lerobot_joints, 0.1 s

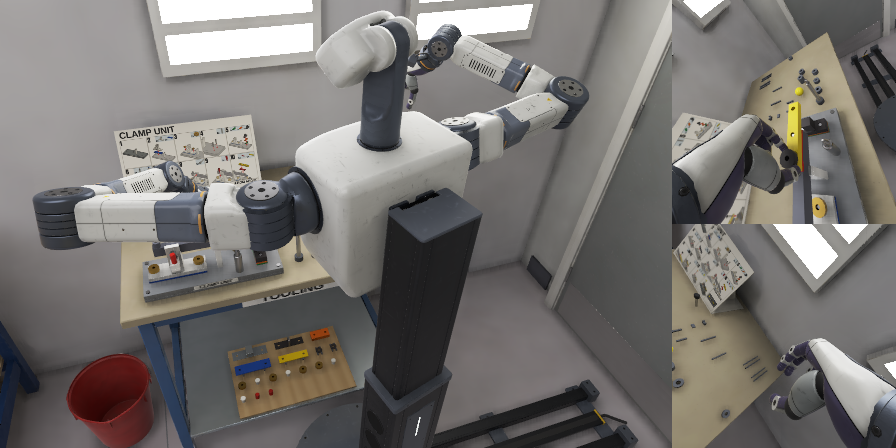R joints 74 93 -56 121 88 -70 20, 450 -401 386, 0 -1 -100, 99 17 0, 36, tips 15 21 124, 24 72 125, 6 72 125, -10 40 66, -22 39 59. L joints 89 60 -111 107 112 -38 -51, 477 187 163, 4 -2 -100, -15 99 -2, 16, tips 21 -25 124, 15 -67 126, 6 -45 62, -10 -43 55, -22 -42 51. Torso joints 833. Base. Camera -554 495 1015, 64 -43 -63, -55 -84 2
{"right_j1.pos": 74.2, "right_j2.pos": 93.4, "right_j3.pos": -56.3, "right_j4.pos": 121.0, "right_j5.pos": 87.6, "right_j6.pos": -69.8, "right_j7.pos": 19.8, "right_grip.pos": 37, "right_thumb_x.pos": 14.7, "right_thumb_y.pos": 21.5, "right_thumb_z.pos": 124.4, "right_index_x.pos": 23.8, "right_index_y.pos": 72.1, "right_index_z.pos": 125.2, "right_middle_x.pos": 6.5, "right_middle_y.pos": 72.1, "right_middle_z.pos": 125.4, "right_ring_x.pos": -9.9, "right_ring_y.pos": 40.4, "right_ring_z.pos": 65.8, "right_little_x.pos": -21.6, "right_little_y.pos": 38.9, "right_little_z.pos": 59.3, "left_j1.pos": 88.7, "left_j2.pos": 59.6, "left_j3.pos": -111.0, "left_j4.pos": 107.3, "left_j5.pos": 111.8, "left_j6.pos": -38.4, "left_j7.pos": -51.1, "left_grip.pos": 16, "left_thumb_x.pos": 20.9, "left_thumb_y.pos": -25.2, "left_thumb_z.pos": 124.2, "left_index_x.pos": 14.7, "left_index_y.pos": -66.6, "left_index_z.pos": 125.6, "left_middle_x.pos": 6.2, "left_middle_y.pos": -45.1, "left_middle_z.pos": 62.5, "left_ring_x.pos": -9.7, "left_ring_y.pos": -43.5, "left_ring_z.pos": 55.4, "left_little_x.pos": -22.0, "left_little_y.pos": -42.0, "left_little_z.pos": 50.7, "t1.pos": 833.5, "forward.pos": 0.0, "left.pos": 0.0, "turn_left.pos": 0.0}

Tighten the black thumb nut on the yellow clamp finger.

{"right_j1.pos": 74.2, "right_j2.pos": 93.4, "right_j3.pos": -56.3, "right_j4.pos": 121.0, "right_j5.pos": 87.6, "right_j6.pos": -69.8, "right_j7.pos": 19.8, "right_grip.pos": 37, "right_thumb_x.pos": 14.8, "right_thumb_y.pos": 20.7, "right_thumb_z.pos": 124.4, "right_index_x.pos": 23.8, "right_index_y.pos": 72.0, "right_index_z.pos": 125.2, "right_middle_x.pos": 6.5, "right_middle_y.pos": 72.0, "right_middle_z.pos": 125.4, "right_ring_x.pos": -9.9, "right_ring_y.pos": 40.5, "right_ring_z.pos": 65.8, "right_little_x.pos": -21.3, "right_little_y.pos": 38.8, "right_little_z.pos": 59.3, "left_j1.pos": 89.0, "left_j2.pos": 59.8, "left_j3.pos": -110.7, "left_j4.pos": 107.4, "left_j5.pos": 112.0, "left_j6.pos": -38.9, "left_j7.pos": -51.1, "left_grip.pos": 28, "left_thumb_x.pos": 16.9, "left_thumb_y.pos": -17.2, "left_thumb_z.pos": 124.2, "left_index_x.pos": 14.8, "left_index_y.pos": -75.6, "left_index_z.pos": 125.7, "left_middle_x.pos": 6.2, "left_middle_y.pos": -44.1, "left_middle_z.pos": 67.0, "left_ring_x.pos": -9.7, "left_ring_y.pos": -41.0, "left_ring_z.pos": 58.4, "left_little_x.pos": -21.5, "left_little_y.pos": -40.0, "left_little_z.pos": 52.7, "t1.pos": 833.5, "forward.pos": 0.0, "left.pos": 0.0, "turn_left.pos": 0.0}
